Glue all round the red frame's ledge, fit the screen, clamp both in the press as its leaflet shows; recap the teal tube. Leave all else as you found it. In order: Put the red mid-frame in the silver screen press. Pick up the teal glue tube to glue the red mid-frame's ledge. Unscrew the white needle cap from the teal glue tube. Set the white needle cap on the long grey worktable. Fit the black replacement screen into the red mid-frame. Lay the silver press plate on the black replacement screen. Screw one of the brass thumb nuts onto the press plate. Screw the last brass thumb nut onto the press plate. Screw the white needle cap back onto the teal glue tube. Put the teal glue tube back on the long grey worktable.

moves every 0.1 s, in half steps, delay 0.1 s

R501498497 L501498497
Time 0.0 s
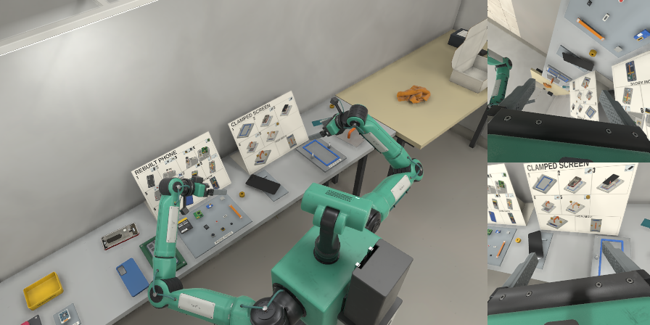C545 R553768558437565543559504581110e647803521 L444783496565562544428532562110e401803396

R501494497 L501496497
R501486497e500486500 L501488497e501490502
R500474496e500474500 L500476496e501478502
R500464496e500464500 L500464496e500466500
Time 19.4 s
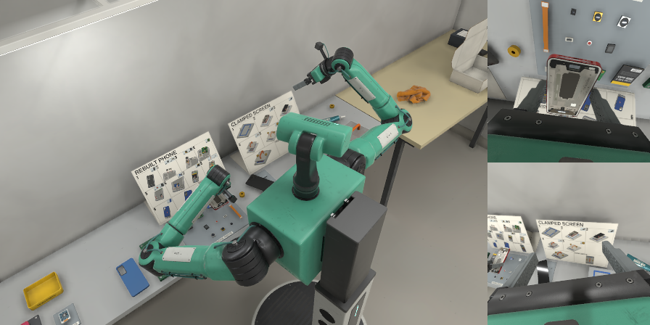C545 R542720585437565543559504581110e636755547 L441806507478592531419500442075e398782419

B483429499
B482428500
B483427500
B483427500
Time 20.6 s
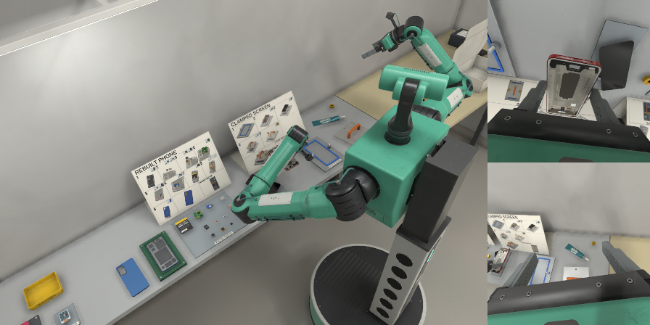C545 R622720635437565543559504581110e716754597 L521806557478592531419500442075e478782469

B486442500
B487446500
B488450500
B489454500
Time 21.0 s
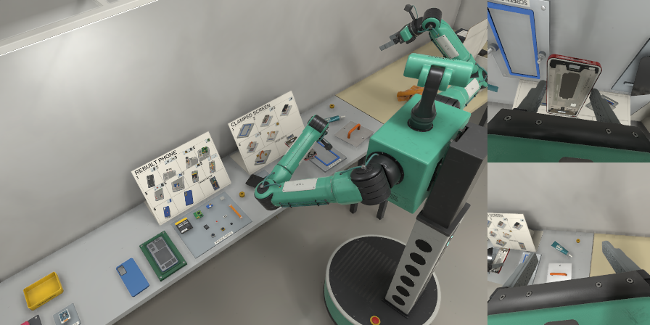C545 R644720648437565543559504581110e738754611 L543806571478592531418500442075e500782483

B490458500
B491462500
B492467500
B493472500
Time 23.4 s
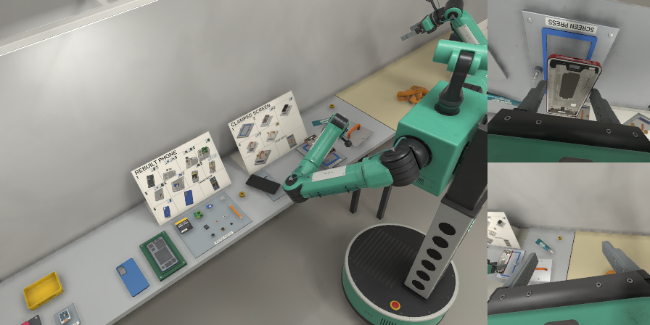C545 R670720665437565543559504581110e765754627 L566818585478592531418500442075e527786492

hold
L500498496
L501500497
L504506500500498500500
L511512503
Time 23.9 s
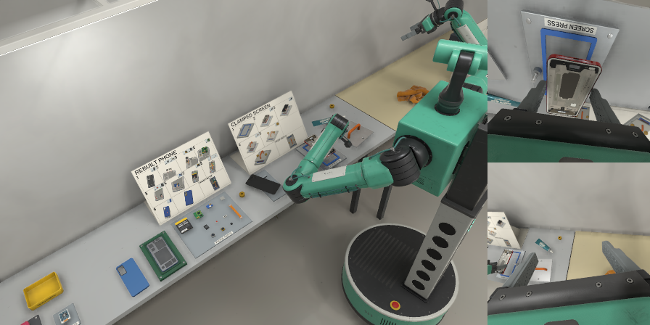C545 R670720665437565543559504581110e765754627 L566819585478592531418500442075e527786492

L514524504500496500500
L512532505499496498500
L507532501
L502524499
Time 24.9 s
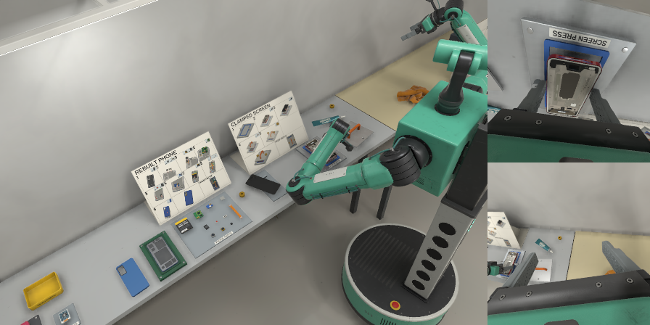C545 R670720665437565543559504581110e765754627 L568827586478593530420500440075e530790493

L503504496
L501506497
L499506498
L501506497
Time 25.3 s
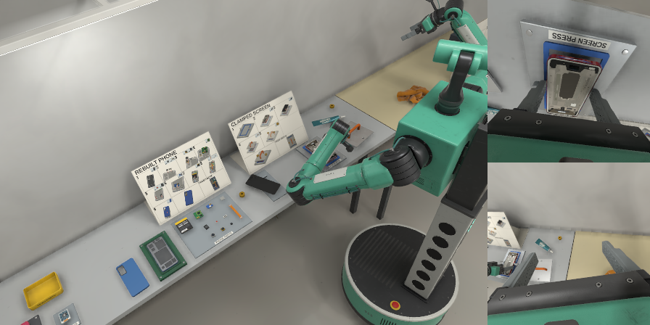C545 R670720665437565543559504581110e765754627 L569829586478593530420500440075e530791493

L501504497
L501504497
L499506498
L499506498
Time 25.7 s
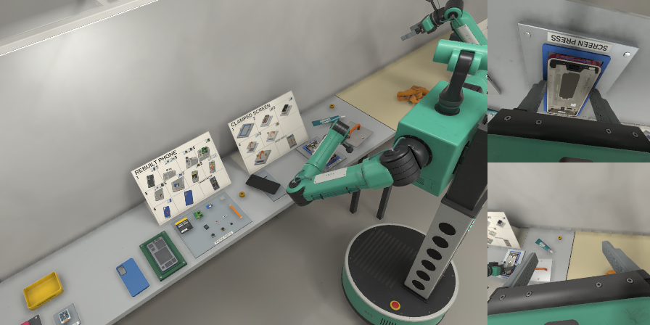C545 R670720665437565543559504581110e765754627 L569830586478593530420500440075e530792492

L499506498
L501504497
L501504497
hold
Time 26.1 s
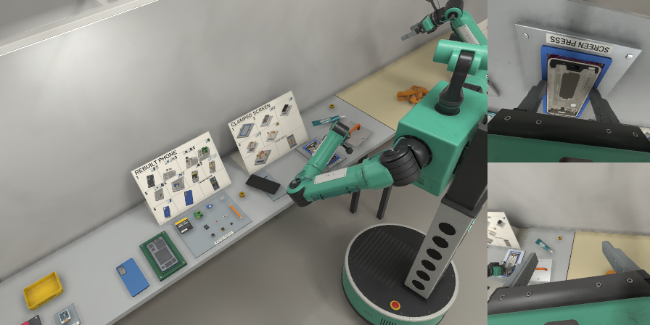C545 R671720665437565543559504581110e765754627 L569832586478593530420500440075e531792492

L501498497
hold
hold
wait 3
L499498498500500500510
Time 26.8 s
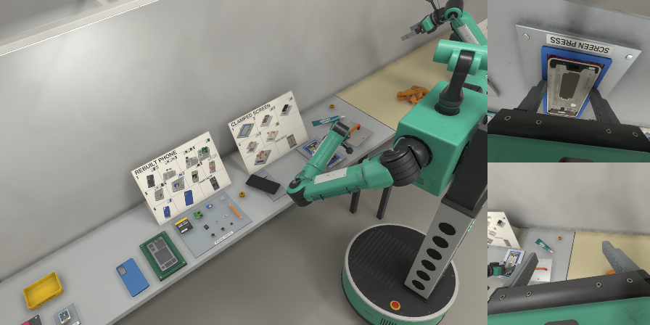C545 R670720665437565543559504581110e765754627 L569831586478593530420500440075e531792492

L499498498500500500509
hold
hold
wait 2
L501484497
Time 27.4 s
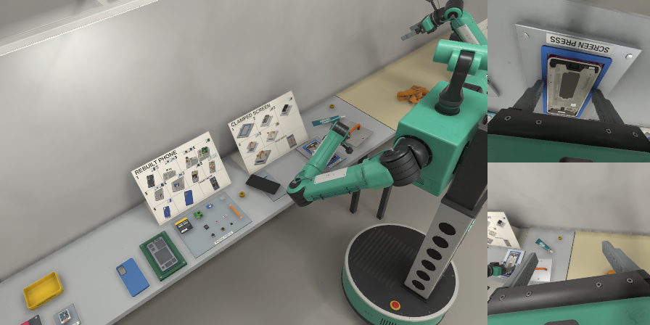C545 R670720665437565543559504581110e765754627 L569831586478593530420500440084e531792492

L500466496
L497450495501504502500
L494442490503510501496
L486440478505522502500
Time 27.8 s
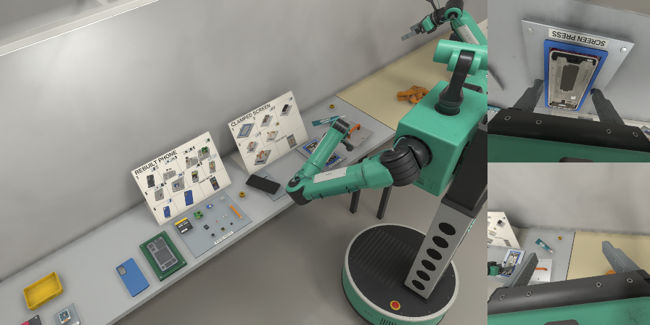C545 R670720665437565543559504581110e765754627 L568825586478593530419500441084e529790493

L475440468511536503496
L466442455515548506500
L461446446517556506496
L456448447521558509500
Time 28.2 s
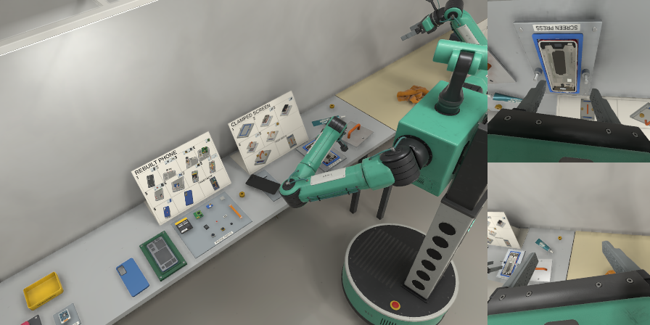C545 R670720665437565543559504581110e765754627 L564813580484590541407501463076e521782481

L455448449522558511496
L455448452524556514500
L452450456525556516496
L450452457528554517500
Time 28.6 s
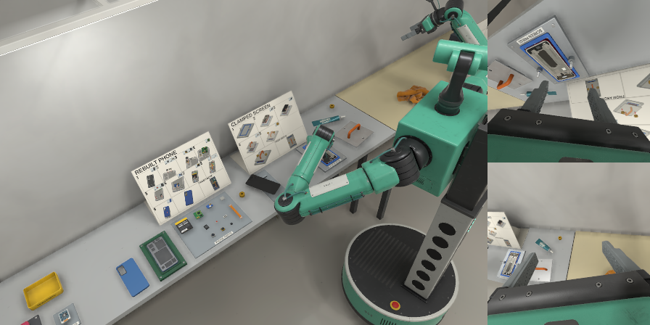C545 R670720665437565543559504581110e765755627 L554802569499581559400495505068e516769453

L450452459531552519496
L449454462533550523500
L446454466534548524496
L446458469534544524500
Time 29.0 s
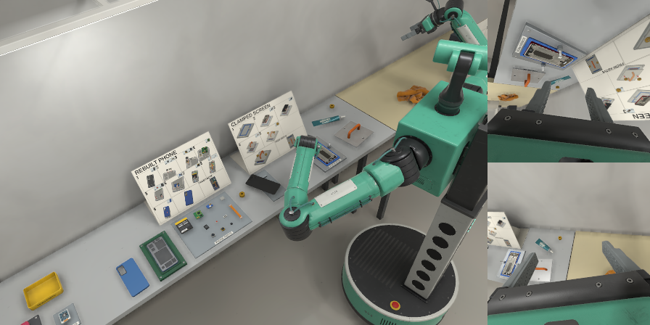C545 R670720665437565543559504581110e765755627 L543792560514568572411476539060e519757429

L446460473534540524496
L446460478535538526500
L446460478538536527496e521520472
L442460478542536529500e519532480
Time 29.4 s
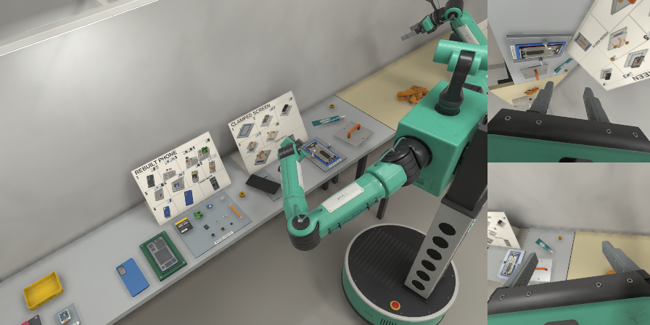C545 R670720665437565543559504581110e765755627 L531783555526552581433449554052e524752417

L440462479543534531496e514538492
L437462482545532532500e506536506
L437464485548530533497e503546517
L434462489551526533500
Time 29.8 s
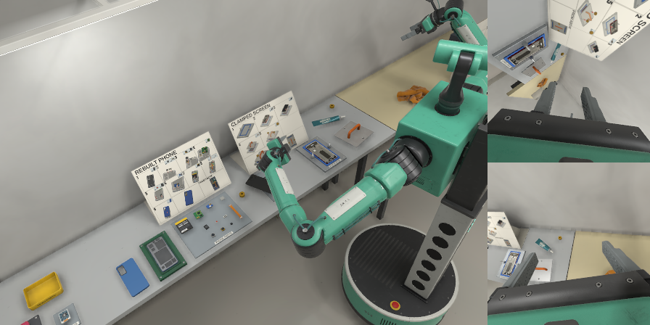C545 R670720665437565543559504581110e765755627 L518775550538533586460421547044e527759415

L432464490551522533500
L435466491548520533500
L441470494543518528500
L455476498535512522500e497554559
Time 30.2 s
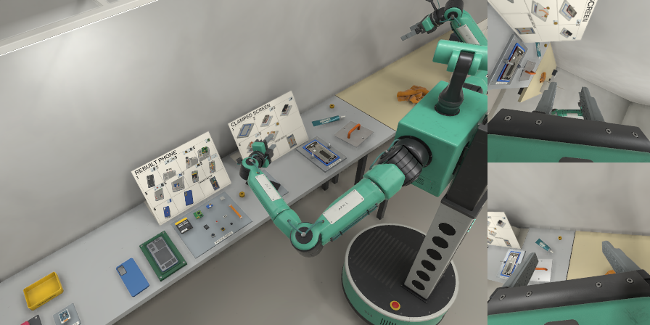C545 R670720665437565543559504581110e765755627 L503767548548511587488403519041e527771422

L471484498524508514500e500542546
L486492496513504507500e500524528
Le500510512
L502498499501500502500
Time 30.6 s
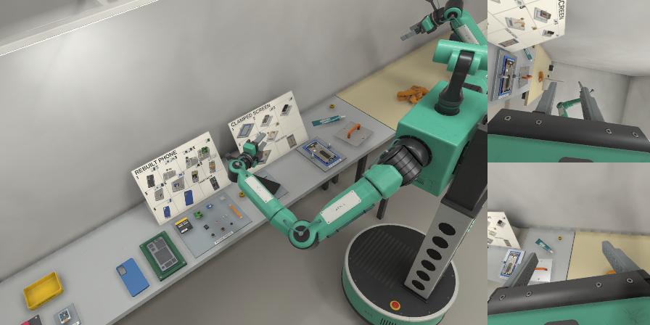C545 R670720665437565543559504581110e765755627 L496764547554500584499400500041e527780432

hold
hold
hold
R500502500
R497506502498498501500
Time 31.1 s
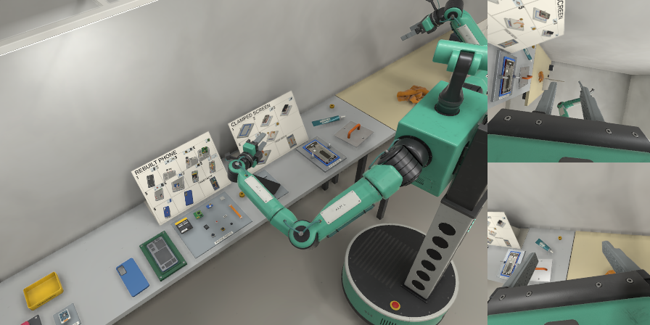C545 R670720665437565543559504581110e765755627 L496764548554500584500400500041e527780432

R493510504
R490514506496498500500e494508506
R486520508496496500500e490508506
R482524513494494501500e490512506
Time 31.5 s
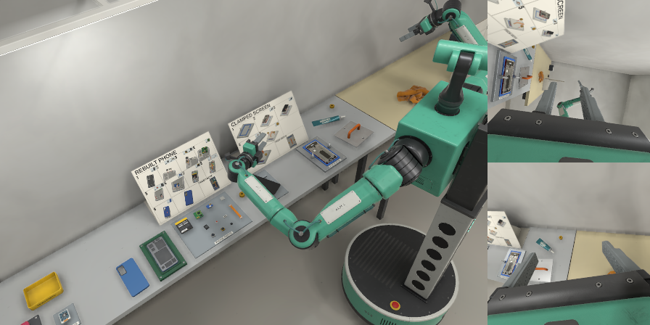C545 R669722666436565542558505581110e764756628 L496764548554500584500400500041e527780432

R477530513494494501500e488514507
R473536513494494501500e486518508
R468538513492492502500e484518509
R463542512492490502500e483518510
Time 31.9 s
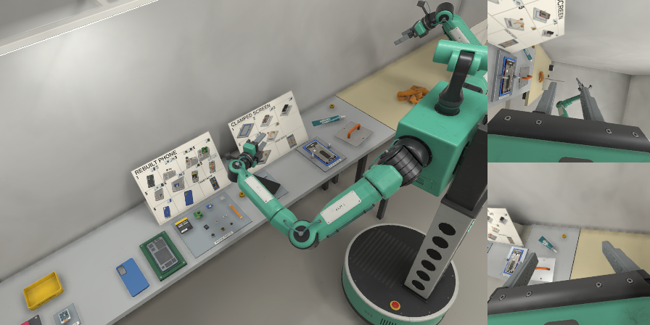C545 R663729669434567535554510583110e762759629 L496764548554500584500400500041e527780432

R458548512491490500500e479518512
R453552510491490500500e473522513
R447556507491488500500e469522515
R443560505491486500500e468522516
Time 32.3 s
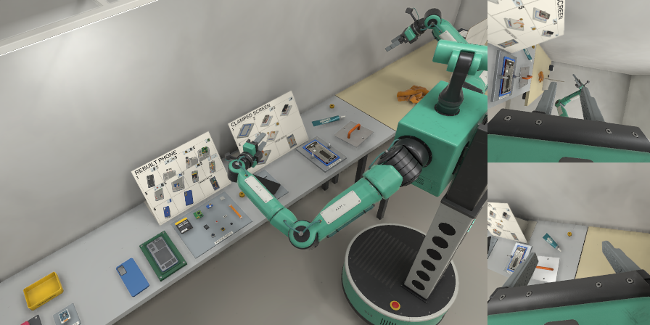C545 R654739672432568525548516586110e757763631 L496764548554500584500400500041e527780432

R438560500493486499500e469516518
R432562497493484499500
R429564492495484498500
R426566487495484498500e456516520
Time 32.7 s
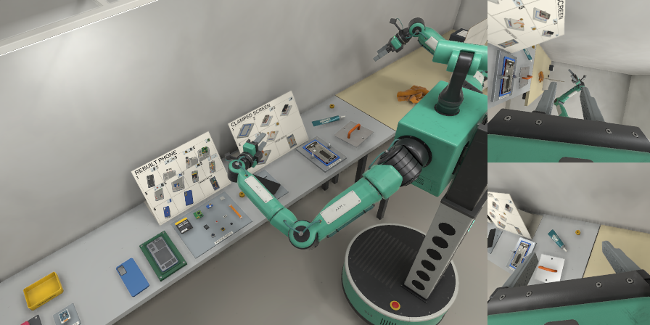C545 R640753673430570513538521590110e750767635 L496764548554500584500400500041e527780432

R424568483496482497500e454512521
R424566479498482497500e451508523
R424566474498482497500e451504523
R427566472499482494500e449498524
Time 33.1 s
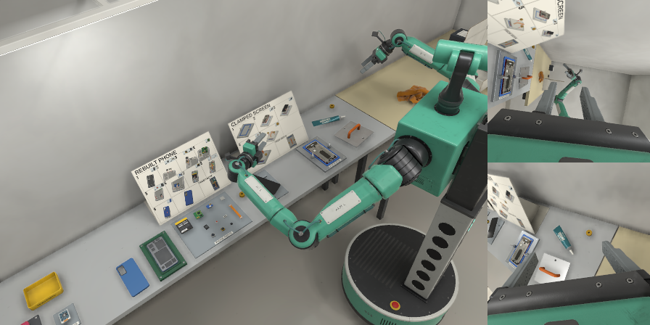C545 R624768670431572502527523593110e740770640 L496764548554500584500400500041e527780432

R431568470501482493500e449496524
R434566468503482494500e448494522
R438564468505482493500e450492521
R445560467507482492500e446488521
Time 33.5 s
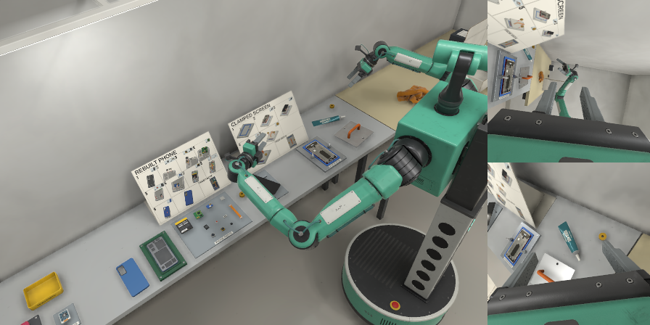C545 R608783665435576493515522596110e730769645 L496764548554500584500400500041e527780432

R453560469506482490500e452484520
R459558472509484491500e451482519
R467556477509484491500e459480516
R473552481509486491500e456478516
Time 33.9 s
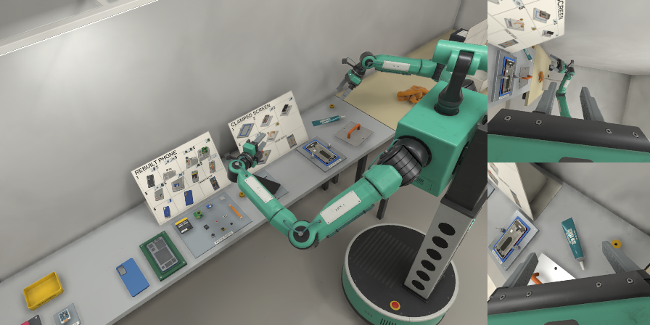C545 R597797659442581489504517599110e720765649 L496764547554500584500400500041e527780432

R479548487510486490500e459478514
R484544488511488491500e463478512
R489540492509490492500e469478510
R494536497509490492500e471478509
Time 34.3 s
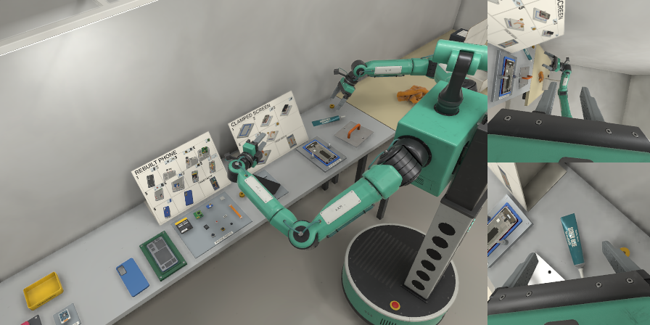C545 R591808655449585489495510599110e712760652 L496764547554500584500400500041e527780432

R495530498509490492500e470482508
R497526499508492493500e472482507
R501522502508494493500e478484506
R504516503506496494500e486488503
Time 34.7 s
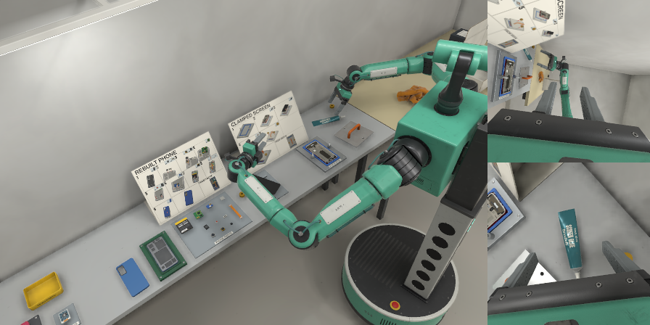C545 R590814655454589491489504599110e707756654 L496764547554500584500400500041e527780432

R504512503505496497500e488492502
R501508502503496498500e488494502
R501504502e489496501
hold
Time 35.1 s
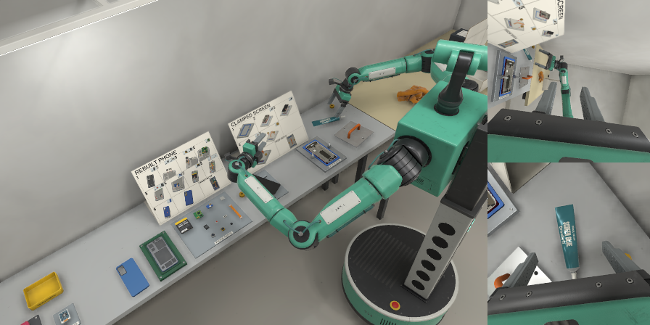C545 R590819656458591493485500599110e705753654 L496764547554500584500400500041e527780432

hold
hold
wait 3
R503496498
hold
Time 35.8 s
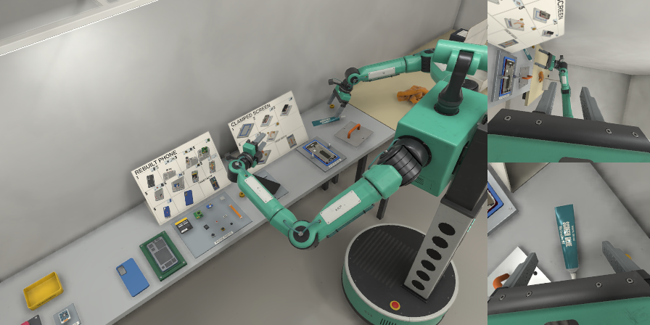C545 R590819656458591493485500599110e704753654 L496764547554500584500400500041e527780432

R503498498
hold
hold
R504514500500502500477
R506530499500502500460
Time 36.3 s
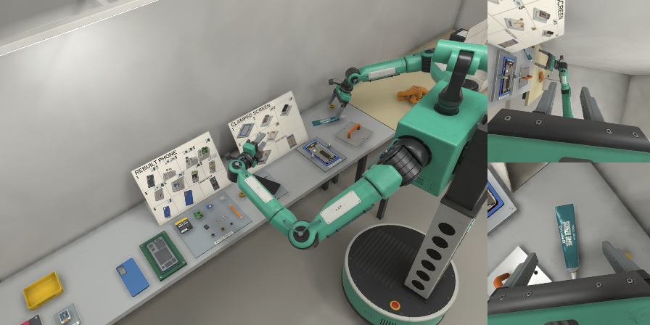C545 R590819656458591493485500599110e705753654 L496764547554500584500400500041e527780432

R510544497502502499460
R510548497502502499474
R506546499
R504540500
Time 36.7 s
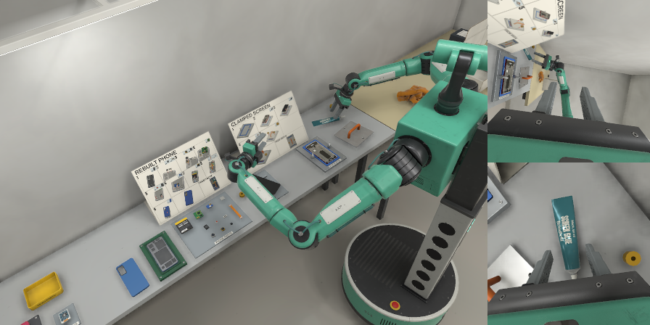C545 R591826656459591494486500599056e705756654 L496764547554500584500400500041e527780432

R503532501
R502526499
R502514499
hold
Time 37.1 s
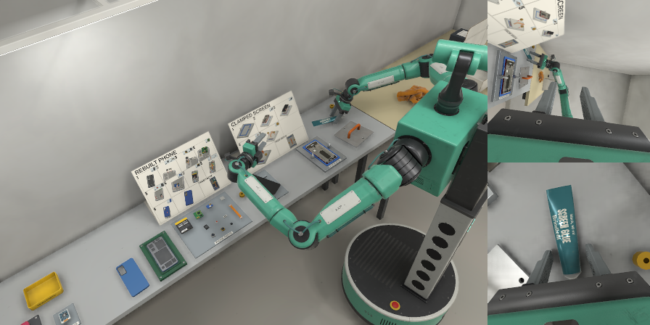C545 R592835656459591495487500599056e704760653 L496764547554500584500400500041e527780432

hold
R502498499500500500493
hold
R502498499500500500493
